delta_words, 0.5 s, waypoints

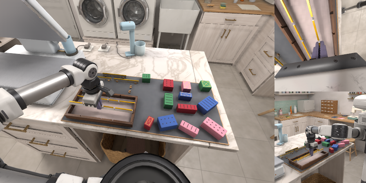R -181 507 353, 0 100 1, -16 0 -99, 3. Base. Head 9 49. Camera 1450, 0 75 66, 100 0 0

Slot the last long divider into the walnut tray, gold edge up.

R right 2 down 4 near 1 tipnear 1 ccw 1 tipright 2 close 3 B500500500
